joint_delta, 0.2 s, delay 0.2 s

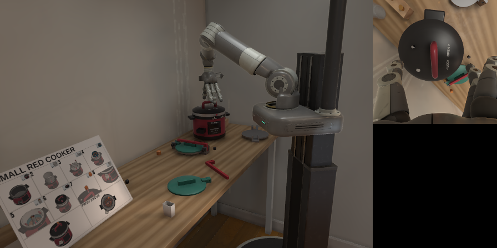R joints 33 54 -61 83 24 84 134, 284 -589 263, -1 -1 -100, -22 98 -1, 152, tips 0 -91 176, 30 121 160, 0 90 178, -30 122 160. Torso joints 894. Base. Camera 553 1142 607, -6 -96 -28, -100 8 -5

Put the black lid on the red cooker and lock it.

R434456470541471513521494t500506499i500503497m500493500r500502497 B500500500
